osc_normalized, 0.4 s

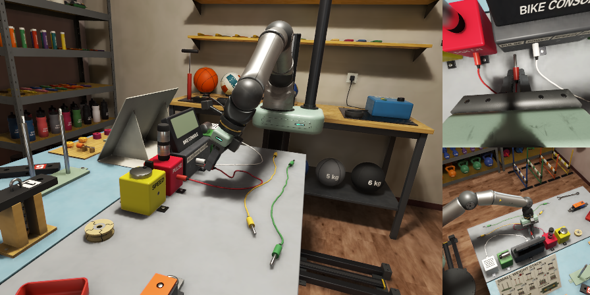R 715 -107 55, -3 -40 -91, -100 7 1, 12. Base. Camera 1398 118 347, -91 -26 -32, -29 95 5

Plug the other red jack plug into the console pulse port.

[-0.002, -0.009, -0.033, -0.005, 0.003, 0.082, 1.00, 0.000, 0.000, 0.000]
